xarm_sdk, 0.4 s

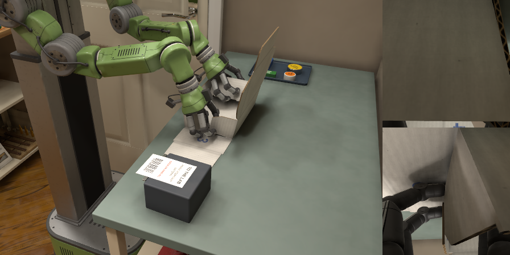R 505 -116 7, 43 3 -90, -3 100 2, 0, tips 19 -7 126, 18 6 127, -18 5 131, -18 -10 130. L 521 101 35, 70 1 -71, -2 100 -2, 47, tips 19 26 129, 18 -37 128, -18 -21 126, -18 24 129. Base. Camera 775 -931 597, -31 77 -55, 93 38 0
right.set_servo_cartesian([504.8, -115.5, 6.8, 178.8, 25.7, -179.0])
right.set_gripper_position(0)
right.move_thumb(18.6, -6.7, 126.4)
right.move_index(18.4, 6.5, 126.8)
right.move_middle(-18.4, 4.7, 130.6)
right.move_ring(-18.4, -10.0, 129.7)
left.set_servo_cartesian([521.2, 100.7, 34.9, -178.7, 44.7, -177.7])
left.set_gripper_position(318)
left.move_thumb(18.7, 26.1, 129.0)
left.move_index(18.4, -37.1, 128.3)
left.move_middle(-18.4, -20.7, 126.4)
left.move_ring(-18.4, 24.3, 129.2)
base.move(0.0, 0.0, 0.0)

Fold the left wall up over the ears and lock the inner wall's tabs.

right.set_servo_cartesian([498.8, -116.2, -7.7, 179.7, 19.7, -181.1])
right.set_gripper_position(3)
right.move_thumb(18.6, -1.9, 125.7)
right.move_index(18.4, -6.7, 122.0)
right.move_middle(-18.4, -7.3, 121.5)
right.move_ring(-18.4, 0.9, 122.6)
left.set_servo_cartesian([528.2, 105.3, 29.3, -181.3, 44.1, -183.7])
left.set_gripper_position(217)
left.move_thumb(18.7, 22.1, 127.8)
left.move_index(18.4, -15.6, 124.0)
left.move_middle(-18.4, -16.3, 125.9)
left.move_ring(-18.4, 15.9, 125.6)
base.move(-0.1, 0.0, 0.0)
